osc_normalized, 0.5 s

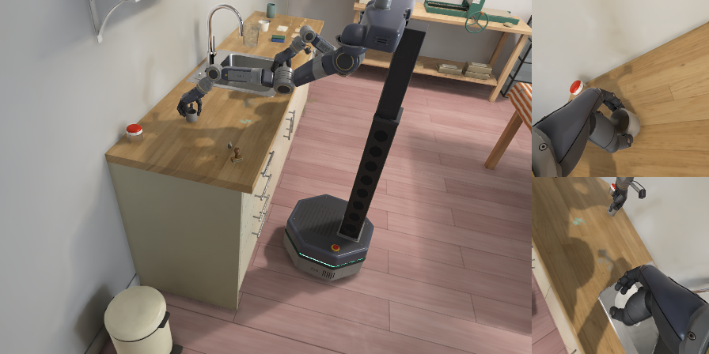R 460 -109 1036, 6 -7 -100, 76 65 0, 32, tips 15 23 125, 24 70 125, 6 70 125, -10 40 66, -22 39 59. L 720 341 950, 0 0 -100, -85 -53 0, 47, tips 15 -14 124, 24 -77 125, 6 -77 125, -10 -41 60, -21 -40 55. Camera -134 1570 1805, 27 -72 -64, -91 -40 7

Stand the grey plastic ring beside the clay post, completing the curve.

[0.000, 0.000, 0.000, 0.000, 0.000, 0.000, 0.34, 0.000, 0.000, 0.000, 0.000, 0.000, 0.000, 0.000, 0.000, 0.000, 0.000, 0.000, 0.000, 0.000, 0.000, 0.000, -0.480, 0.042, 0.192, 0.001, -0.001, 0.015, 0.32, 0.000, 0.000, 0.000, 0.000, 0.000, 0.000, 0.000, 0.000, 0.000, 0.000, 0.000, 0.000, 0.000, 0.000, 0.000]
